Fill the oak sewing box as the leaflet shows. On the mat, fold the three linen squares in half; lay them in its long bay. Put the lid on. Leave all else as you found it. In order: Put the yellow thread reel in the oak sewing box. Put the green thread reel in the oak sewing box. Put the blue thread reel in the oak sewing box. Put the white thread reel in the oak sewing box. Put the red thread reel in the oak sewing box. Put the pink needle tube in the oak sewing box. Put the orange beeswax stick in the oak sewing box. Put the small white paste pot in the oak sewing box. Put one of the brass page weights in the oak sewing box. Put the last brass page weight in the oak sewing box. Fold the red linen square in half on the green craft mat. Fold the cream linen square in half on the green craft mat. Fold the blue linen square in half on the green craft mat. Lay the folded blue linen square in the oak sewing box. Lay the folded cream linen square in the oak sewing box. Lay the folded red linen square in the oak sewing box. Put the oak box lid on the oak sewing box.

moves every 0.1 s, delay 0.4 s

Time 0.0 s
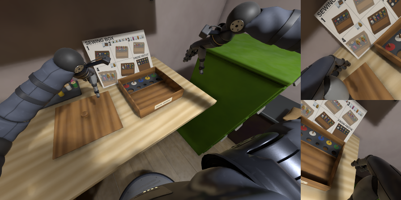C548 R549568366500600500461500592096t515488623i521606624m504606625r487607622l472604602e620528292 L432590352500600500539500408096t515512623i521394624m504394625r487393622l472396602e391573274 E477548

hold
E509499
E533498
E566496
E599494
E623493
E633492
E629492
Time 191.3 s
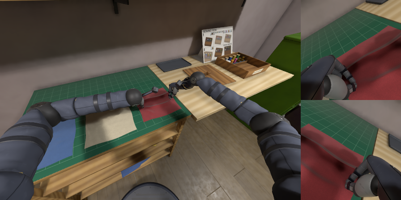C545 R533624381480598490451499587000t515543625i517552626m507544569r490540561l479540555e600581300 L487624361521597507533500406000t516458623i517448624m507455563r490457556l478458551e408576308 E500545

Lt501486494i502513494
Rm500501498r499501499l500501499 Lt501488496i502511496
Rl500501499 Lt501486495i502513495
Rm500501499r499501499 Lt502485494i503515494
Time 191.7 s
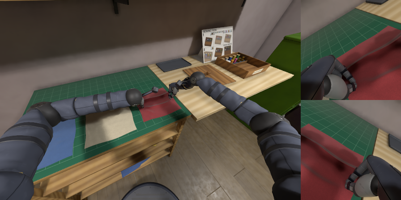C545 R533624381480597490451499587000t515543625i517552626m507544565r491541558l479541553e600581300 L487624361521597507533500406000t516458623i517448624m507455563r490457556l478458551e408576309 E500545

Rr500502499 Lt502484494i503515493
Li503516493
hold
Lt502484493
Lt502483493
hold
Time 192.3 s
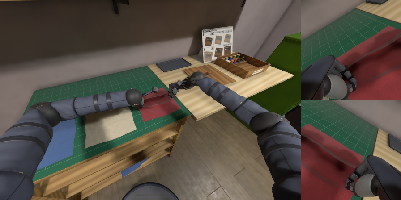C545 R533624381480598490451499587000t515543625i517552626m507545563r490542556l478542551e600581300 L487624361521597507533500406000t516457623i520448625m507455563r490457556l478458551e408576309 E500545

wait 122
Rt502516493i503484493m500500501r500499501l500500501 Lt502488495i502512495m500500501r500500501l500500501
Rt501497498i500502499m500499505r500498504l501498504 Lt501504499i500496499m499500504r500501502l500500503
Rt500479501i499520500m500499506r500498508l501497507 Lt500521502i499481501m499501509r500502506l501502506
Rt501476501i499522501m500498508r500498508l500499504 Lt500525502i498476501m500501509r500502509l501502507
Rt500475501i499524500m500498505l500500502 Lt499528501i498477501
Rt500478499i499519498m500499504r500500502l500500502 Lt499524500i499484500m500500503l500501503
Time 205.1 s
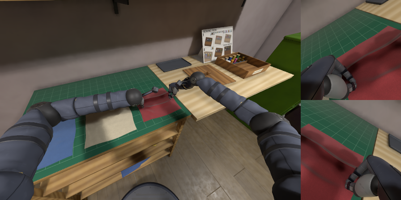C545 R533624381480597490451499587000t515543625i517552626m507545563r490543556l478542551e600581300 L487624361521597507533500406000t515457623i517448625m507455563r490457556l478458551e408576309 E500545

Rt499483499i499515498m500501503r500500502l500500502 Lt499518499
Rt499487499i499503500r500500501 Lt499512499
Ri500496501l500500501 Lt499506499m500500501
Rt500507500i501494501l501499501 Lt500492500i500501500
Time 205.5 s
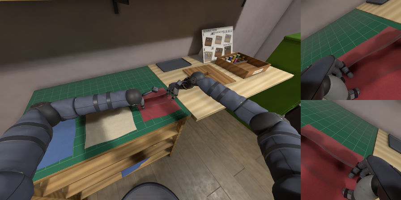C545 R533624381480598490451499587018t516524625i516572626m507542571r490540565l478540556e600581300 L486624362521597507533500406020t516476624i515427625m507456572r490460565l479460558e408576309 E500545

Rt500518499i501488499m500500497r500500497l501500499 Lt501481500i501509499m500500498r500500498l501499498
Rt501526497i502481497l501500497 Lt501475499i501517498m500500497r500500497
Rt501523497i501483497m500500497r500500497 Lt502476497i502518497m500500497l501499497
Rt499492502i499507502m500500502r500500502l500500502 Lt499502501i499492502m500500502r500500502l500500501
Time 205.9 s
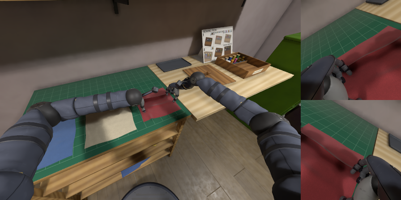C545 R533624381480598490451500587039t515509623i515581625m507543574r490540566l478540559e600581300 L487624361521597507533500406040t515494623i515422625m506456574r490460566l478461560e408576309 E500545

Rt499484503i498513503r500500502l500499502 Lt499512502m500500502r500500502
Rt499481503i499515502l500500502 Lt498517502i498486502m500500502r500500502
Rt499487501i499509500r500500501l500500501 Lt499513501i499491500m500500501r500500501
Rt499490500 Lt499510500i499494500
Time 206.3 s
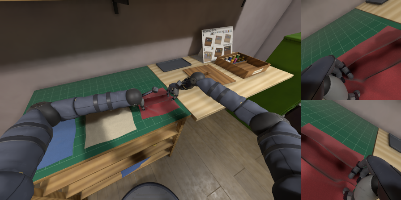C545 R533624381481598489451500587007t516532621i517564623m507543571r490540563l479540556e600581300 L487624361521597507533499406012t516473623i517437623m506456571r490460563l479460557e407576309 E500545

Rt499490500i499500500 Li500495500
Ri500498500 Li500498500
Lt499505500
Lt499504500
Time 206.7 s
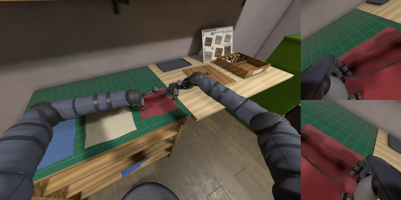C545 R533624381480598490451499587027t515519624i515578625m507543574r490540565l479539559e600581300 L486624362521597507533500406028t515483624i515424625m506456574r490460565l479460559e408576309 E500545

Lt499503500
R501500499t499496501 L501500499i499500500
R501497499499500500500t499497501 L501497499499501500500t499502500
R500494500498499500500 L501495500t499501500i500501500
R499492500t500496500i500506500 L501493500499500499500t500504500i501494500
R499495500499500499500t500490499i500514500 Lt501511500i501486500
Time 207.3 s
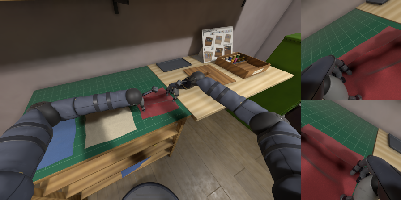C545 R533624381481598489451500587032t515514624i515578625m507543574r490540566l479539559e600581300 L486624362521597507533500406033t515487624i515421625m506456574r490460566l479460559e408576308 E500545

R500498500t500482499i500522500 Lt501519500i500479500
R500500500500500500500t501484499i501515500 L499499500t501514500i500485500
R500500500t501489499i501510499 Lt500510499i500490499
hold
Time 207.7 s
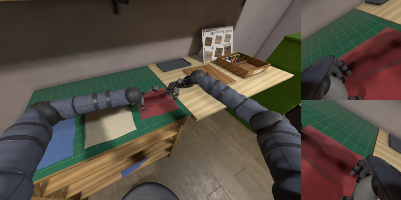C545 R533622381481597487450501587036t514510625i515579625m507543574r490540566l479539559e599580301 L487622361522597505533498406036t514489624i515420625m506456574r490460566l479460559e407575308 E500545

Ri500503499 L501500500
hold
R501500500
hold
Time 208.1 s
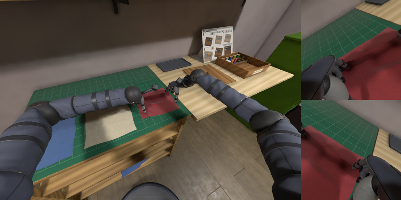C545 R533622381481597487450502587066t515491624i515601625m507543574r490540566l479539559e599580301 L487621361522597505533498406066t515508624i515398625m506456574r490460566l479460559e407575308 E500545

hold
hold
R498501498502501501500e505499497 L500501500503500501500
R497502497505502503500 L500501500506499502500
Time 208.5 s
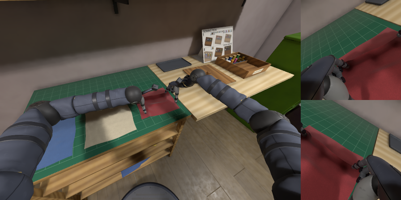C545 R533621381481597487450502587066t515490624i515600626m507543574r490540566l479539559e599580301 L487621361522597505533498406068t515509624i515397625m506456574r490460566l479460559e407575308 E500545

R496502497506502503500 L501501499507498503500
R497502496506501503500 L501501500506498503500
L500502500
R499502499501500501500 L500503500501500500500
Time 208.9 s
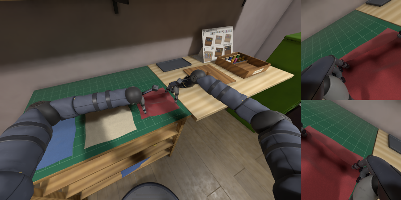C545 R532622381480597489451500587066t515490624i515599626m507543574r490540566l479539559e600579300 L487622361521597508533501406068t515509624i515397625m506456574r490460566l479460559e407575308 E500545

R499502500 L500503500
R500503500
R501501498 L501501497e500497501
R502500496 L502501494
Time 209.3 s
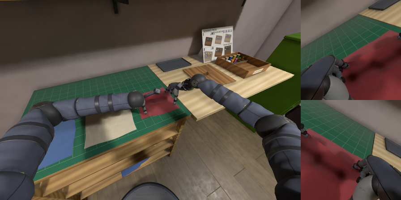C545 R531622380477597496453492588066t515490624i515599626m507543574r490540566l479539559e603581297 L487622362518597515535508407068t515509624i515397625m506456574r490460566l479460559e409576309 E500545

R502500495 L503501493
R502500495 L503501493
R502500495 L504501493t500502499
R502500495 L504501492
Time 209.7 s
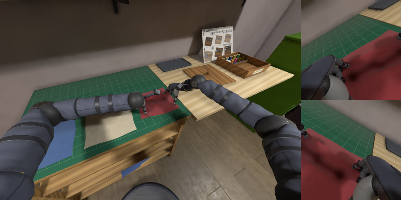C545 R531623379476597496453492588066t515490624i515599626m507543574r490540566l479539559e603582297 L487623361518597515535508407067t515508624i515397625m506456574r490460566l479460559e409576309 E500545

R502500495 L504501492t500504499
R503500495t499500500 L504501492
R502500495 L504501493t499504499
R502500495 L503500493
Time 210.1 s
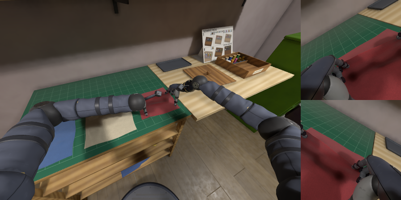C545 R532623377476597496453492588066t515490624i515599626m507543574r490540566l479539559e605582296 L488623358518597515535508407065t515507624i515397625m506456574r490460566l479460559e409576309 E500545

R502500496 L503501493
R502500496 L503501493
R502500495 L503500493t500502499
R502501495 L503501493
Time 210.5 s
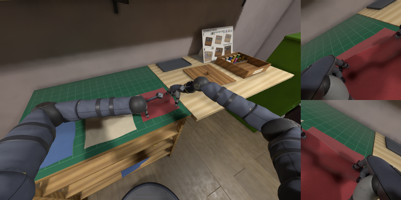C545 R533623375476597496453492588066t515491624i515599626m507543574r490540566l479539559e607582294 L490623355518597515535508407067t515509624i515397625m506456574r490460566l479460559e410577309 E500545

L502500496
R501500499t500499499 L501500498t500501499
Lt500500499
R500500500 Lt500498500
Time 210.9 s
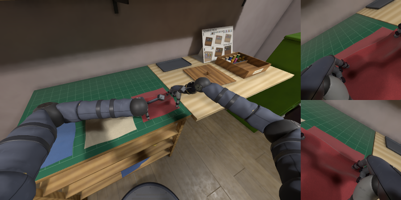C545 R534623373476597496453492588065t515491624i515599626m507543574r490540566l479539559e608582293 L491623352518597515535508406069t515510623i515397625m506456574r490460566l479460559e411578309 E500545

Lt500495501
Rt500501500 Lt501494502
R499500500t500500501
hold
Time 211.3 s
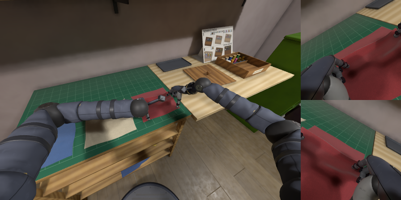C545 R534623373476597496453492588066t515491623i515599626m507543574r490540566l479539559e609582292 L491623351518597515535508407069t515510622i515397625m506456574r490460566l479460559e411578309 E500545

hold
Lt500498500
hold
hold
hold
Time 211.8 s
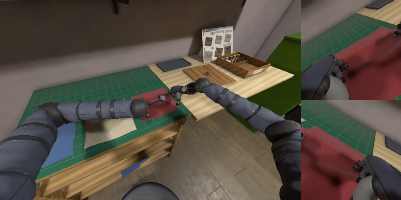C545 R534623373476597496453492588066t515491624i515599626m507543574r490540566l479539559e609582292 L491623351518597515535508406065t516507624i515397625m506456574r490460566l479460559e411578309 E500545

hold
Lt499499500
hold
hold
hold
hold
Rt501499500
hold
hold
hold
hold
hold
Rt499500500
hold
Lt499499500
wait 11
Rt500501500
hold
Lt498499500
hold
hold
hold
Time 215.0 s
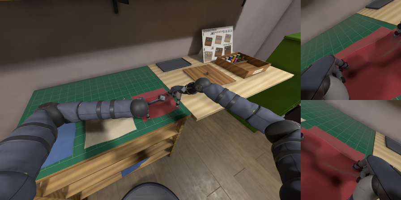C545 R534623373476597496453492588066t515490624i515600626m507543574r490540566l479539559e609582292 L491623351518597515535508407064t516506624i515397625m506456574r490460566l479460559e411578309 E500545

Rt500502500
hold
Lt499500500
Rt500502500
Rt500503500
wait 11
Lt500499500
hold
hold
Rt500498501
Rt500497500
Rt500496500
Rt499496499
hold
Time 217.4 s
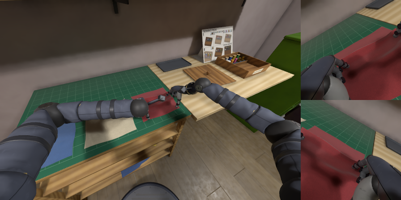C545 R534623373476597496453492588062t516494624i515600625m507543574r490540566l479539559e609582292 L491623351518597515535508407064t516505624i515397625m506456574r490460566l479460559e411578309 E500545

Rt499498499
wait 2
R500494500t500510501i500494500 L500495500t499487502i500507501
R500489499t500516501i500490500 L500490500t499485501i500512501
R501491496t500515501 L501491496500500500500i500512500
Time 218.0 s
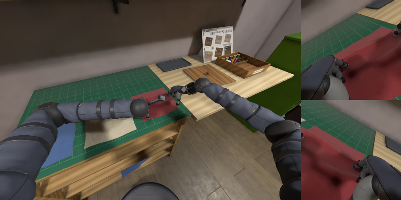C545 R534623373476597496453492588067t515490624i515600625m507543574r490540566l479539559e609582292 L491623351518597515535508407064t516505624i515397625m506456574r490460566l479460559e411578309 E500545

R503497492498500499500t500511500i500496498 L502497492499501500500t500498500i500510500
R505501491497500498500i500494499 L502501491497501499500t500501500i500500499e499498500
R504501491498499498500t500507500i500497500 L502501491t500493499i500505500m500500499r500500499
R504501490498499499500t500501500i500497500 L501500491498500499500t500499500i500502500m499500500r500500501
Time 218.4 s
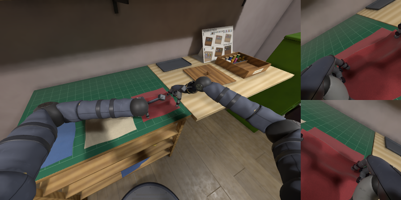C545 R534620372476597496453492588051t515501624i515591627m507543574r490540566l479539559e609581292 L491620351518597515535508407047t515494625i515407626m506456574r490460566l479460559e411577309 E500545

R504501490497499499500t500504500i500495500 L502501490497501499500t500496500i500508500m500500499r500500499
R504500490t500509500i500489500m500500497r500500498l500500498 L502501491497501499500t500502500i500502500m500500501r500500501
R504500491498500499500t500499500i500499500m499500500r499500500l500500501 L501501491497501499500
R504501491497500498500t500496500l500500501 L501500491497500499500i500498500
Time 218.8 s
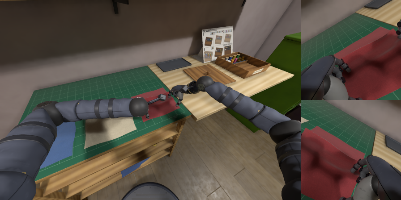C545 R535620369478597494452495588040t515509624i515586625m507543574r490540566l479539559e611580291 L492620348519597512534505406043t515491625i515412625m506456574r490460566l479460559e411577310 E500545

R504501490497499498500m500500502r500500501 L502500491497500499500
R504501490498499499500 L502501491498501499500
R504501491498499499500 L502501492498501499500
R502502494 L501503495
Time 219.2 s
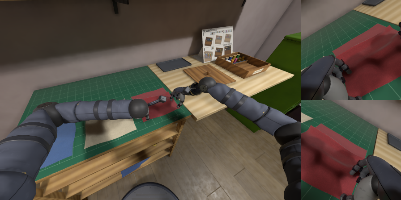C545 R537621365480597490452499587031t515516624i515579626m506544572r490540565l478539558e613580289 L493621344521597508533501406038t515490624i515417625m506456574r490460566l479460559e410578309 E500545

R501504498 L501505498
R500506500 L500506499
R500506501 L500505500
R500505500 L500504500
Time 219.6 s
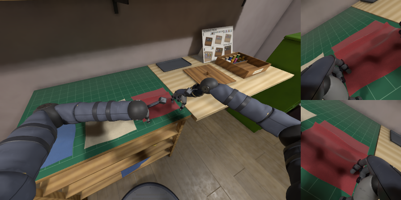C545 R539621360482597487450503587039t515510624i515584625m506543574r490540566l478539560e615579287 L494621340522597505532497405039t515490624i515416625m506456575r490460566l479460559e410579309 E500545

R500503500 L500503500
R500503500 L500504500
R500504500
hold
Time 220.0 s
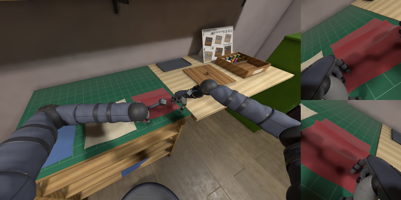C545 R539623360482597486450503587039t515509624i515584625m506543574r490540566l478539560e615580287 L494623339522597504532497405039t515490624i515416625m506456575r490460566l479460559e410580308 E500545

L500504500
Ri499501500
hold
Rt500502500i500499500 Lt500499500i500501500
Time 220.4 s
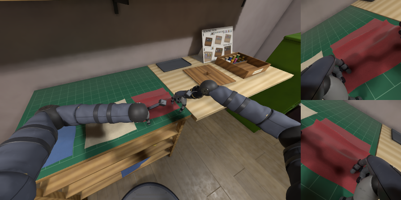C545 R539624360482597487450502587039t515509624i515584625m506543574r490540566l478539560e615580287 L494623340522597505532497405039t515490624i515416625m506456575r490460566l479460559e410580309 E500545

R501504499498500499500t500507500i500494500m500500499r500500499l501500499 L500504500t500495500i500506500m500500499r500500499
Rt501511500i501490500m500500497r500500497l501500497 L500504499498500500500t501490500i501510500m500500497r500500497l500500498
R501504498t501516499i501483499 L501504497t501484499i501517499
R502504497t500514498i501482498m500500497r500500497l501500497 Lt501486498i501517498m500500497r500500497l501500497
R503504496t500512497i501482497m500500497r500500497l501500498 L502504495t501488498i501519498m500500497r500500497e500498501
R503503496498500499500t499496500i499500500m500500503r500500503l500500503 L502504495t499504500i499500500m500500503r500500503l500501503
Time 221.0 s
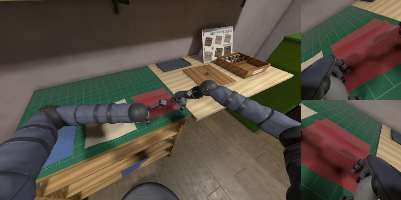C545 R539624360482597487450503587036t515513624i515584625m506544574r490540565l479539559e615580287 L494623340522597505532498405036t515488624i515417625m506456574r490460566l479460559e411580309 E500545

R502503496t499489502i499507502r500500502l500500502 L502503495498501500500t499510501i499495501r500500502l500500502
R502502497t499491502i499507502r500500502 Lt499508501i499494501m500500502r500500502l500500502
R502503497i499506502r500500502l500500501e502495500 L501504497498500500500t500503501i499497501m500500501r500500501l500500501
Rt500502500i499502501e502495500 L501504498t500498501i499501501
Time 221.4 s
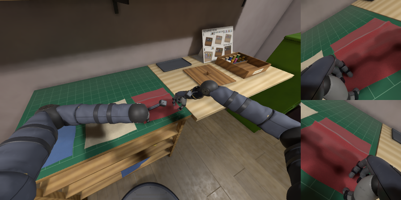C545 R540624359482597486450503587011t516530622i516568624m506544570r490540562l479539556e615580286 L494624339522597505533497405013t516472623i516431624m506456570r490460562l479460556e411580309 E500545

R500504499498500499500t501507499i500496499m500500499r500501500 L500504498t500495500i500504500
R501504498t501511498i501490498m500500497r500500497l500500498 L500505497498500500500t501489498i501511498m500500497r500499498l500499498
R501505497t501515497i502485497l501500497 L500505497t501483496i502518496r500500497l501500497
R502504496t500510498m500500497r500500497 L501505495t501487497m500500497r500500497l501499497
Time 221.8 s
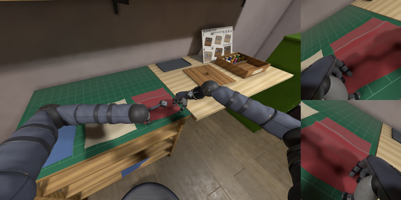C545 R541623358483597486450504587023t515520624i515574626m506543574r490540566l479539559e616578286 L495623337523597504532497405024t515480624i515425625m506457574r490460566l479461559e411580309 E500545

R503503496t501511497i502484496m500500497r500500497l501501498 L502504495498501500500t501489497i502516496m500500497r500500497l501499498
R503502496t501509498i501488497m500500497r500500497l500500498 L502502496t501492498i501511497m500500497r500500497l501499498
Rt500505499i500494498m500500497r500500497l500500498 Lt500495499i500506499m500500497r500500497l500500498
Rt499486504i498512504m500500506r499501504l500499504 Lt498514504i497488504m500500502r500500502l500500502
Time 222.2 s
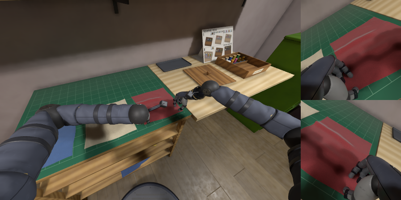C545 R541624357483597485450505587004t516534622i516564624m507543571r490540563l479539557e617578286 L495624336523597503532496405003t516465621i516437623m506457571r490460563l479461557e411580309 E500545

Lt498516504i498487504r500501504l500501502
Ri498513504l500501504 Lt498517504i498486504m500500503
Rt499495501i498511502r500500502l500500501 Lt499512502i498487503m500500502r500500502l500500502
R499503502499499500500i498511502l500500501 Lt499509502i498487503m500500502r500499502l500500502
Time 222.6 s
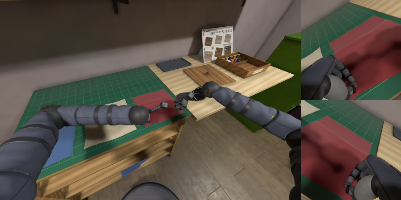C545 R541624356483597484450506587000t516538621i517556622m507543569r490540561l479539555e617578285 L495624335523597502531494405000t516460621i517445622m506457568r490460561l479460555e411580309 E500545

R499502502i498511502 L499501502i498486503m500500502
R499496502i498512502 L499496502499499500500t500499500i498486503m500500502l500500501
R499491502t500498500i498515502 L498491503t501497499i499484502l500501501
R497491506i499508500 L497492507500500500500i500492500
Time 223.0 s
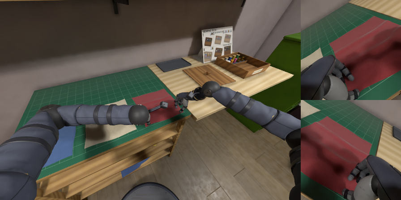C545 R541624356483597484450505587012t515526624i516562624m507543574r490540565l479539559e617578286 L495624335523597502531495405013t515476624i516439624m506457571r491461565l479460558e411580309 E500545

R495495509t500496500i500500499 L496496510t501500500i501502499m500499501
R494499512501501500500t500496500i501497499 L496499512501500500500t500503500
R494500513t500495500i501500500 L495500513t500505500i500501499
R495500513t501495500 L495500513
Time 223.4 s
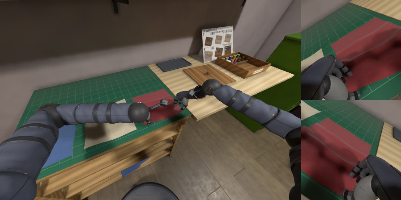C545 R541622357483597483450506586019t515525624i514575626m507544575r490540566l479539560e617577285 L495621336523597501532494405022t515477625i514423627m506457574r491460566l479461559e411579309 E500545

R494499512t500495500i500503500 L495499513t500503500
R494499512501500500500t500495500i500504500 L495499513501499500500t500504500i500497500
R493499512t500497500i500503500 L495499513t500504500i500497500
R494500512501500501500t500495500i500505500 L495499513t500506500i500495500e496495500
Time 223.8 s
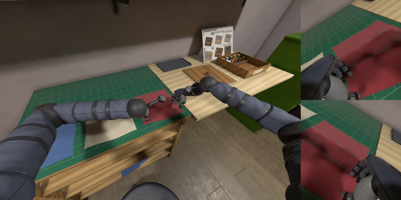C545 R538621363483597484450506587025t515519624i515575626m507544575r490540566l479539560e613578290 L493621342523597502532495405026t515481625i515425625m506456574r491460566l479461560e409578308 E500545

R494500512t500497500i500503500 L495499513501500500500t500503500i500497500e496494500
R494499512t500494500i500505500 L494500513t500505500i500494500
R493499512501500500500t500497500i500503500 L495500512t500503500i500497500
R494500512t500494500i500506500 L495500512t500506500i500494500
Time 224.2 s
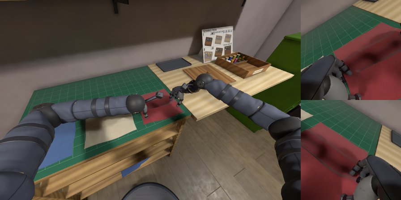C545 R536621367483597485450505587031t515515624i515579626m507544575r490540566l479539560e610578293 L491620347523597503533495406031t515485625i515422625m506456574r491460566l479461560e408578308 E500545

R494500512t500497500i500503500 L495499513501500500500t500503500i500497500
R494499512t500494500i500506500 L495499513t500506500i500494500
R494499511501500501500 L495499512
R497499507 L497500507
